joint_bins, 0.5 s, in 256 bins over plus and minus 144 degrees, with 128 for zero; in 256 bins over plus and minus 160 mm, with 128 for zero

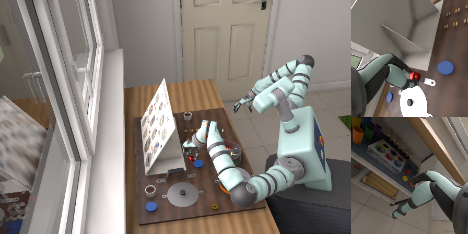R joints 73 136 -86 127 137 -14 -31, 429 -462 698, 0 0 -100, 97 26 0, 81, tips 13 -10 103, 18 89 104, 3 90 105. L joints 128 91 -69 113 124 -101 74, 572 249 929, -8 6 -100, -98 17 9, 11, tips 12 -23 105, 12 -56 106, 5 -36 58. Torso joints 34. Base. Camera 280 1259 1954, 26 -75 -61, -95 -30 -4

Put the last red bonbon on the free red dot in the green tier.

128 128 128 128 128 128 128 255 128 128 128 128 128 128 128 128 128 129 125 128 127 128 127 130 0 128 128 128 128 128 128 128 128 128 128 128 128 128
